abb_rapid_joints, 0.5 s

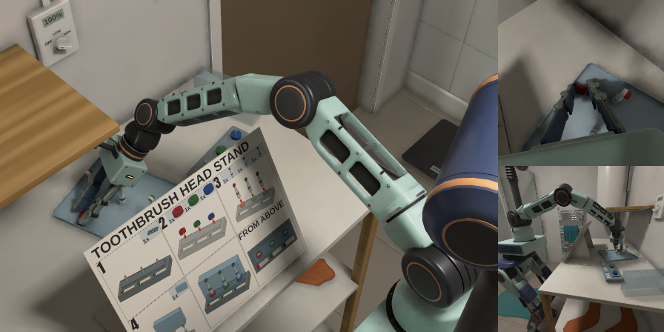R joints 8 67 28 64 19 36 -81, 730 240 850, 24 60 -76, 92 -38 -1, 30. Torso joints 344. Base. Camera -175 674 2078, 45 -47 -75, -72 -70 1
MoveAbsJ [8.1,66.8,28.4,64.2,19.3,36.5,-81.3], vmax, fine, tool0;
g_MoveTo 29.9;
Set_torso [343.8];
Set_base [0.0,0.0,0.0];

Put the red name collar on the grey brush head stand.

MoveAbsJ [8.0,66.9,28.3,63.9,19.2,36.5,-81.2], vmax, fine, tool0;
g_MoveTo 0.0;
Set_base [-0.1,-0.1,0.0];
